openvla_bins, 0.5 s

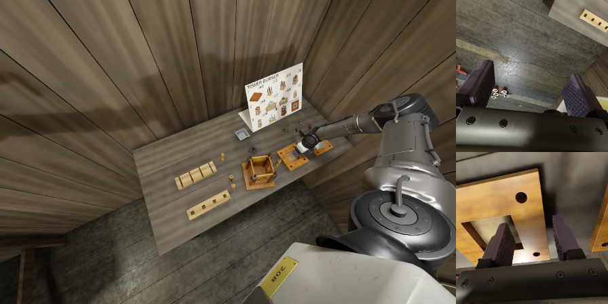R 427 0 902, 0 45 89, 89 -41 21, 54. L -414 226 86, 0 46 89, 76 -57 29, 94. Base. Head -40 63. Camera 1645, 0 -46 -89

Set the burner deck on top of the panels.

128 130 133 128 127 126 38 128 128 128 128 128 128 255 128 128 128 128 128
